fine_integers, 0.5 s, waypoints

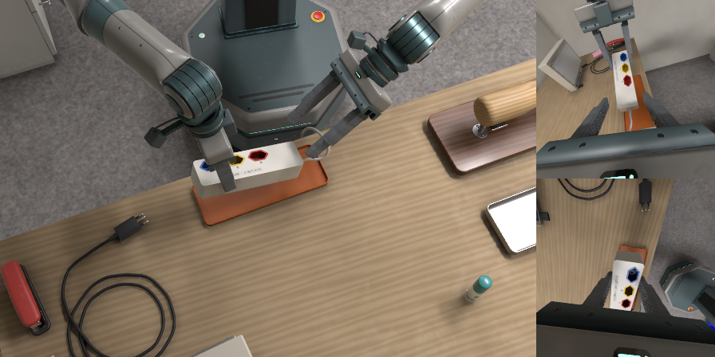R 777 -236 941, 5 11 -99, -98 -18 -7, 58. L 742 -75 959, 25 -77 -59, -97 -17 -18, 80. Camera 1322 -264 2015, -43 9 -90, 20 98 0
77746,-23617,94063,-23229,19361,428,5764,74219,-7503,95912,18133,-16627,10841,8000

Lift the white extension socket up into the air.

77729,-23573,94190,-23169,19360,491,4957,75655,-11261,91393,17375,-15140,10616,8000
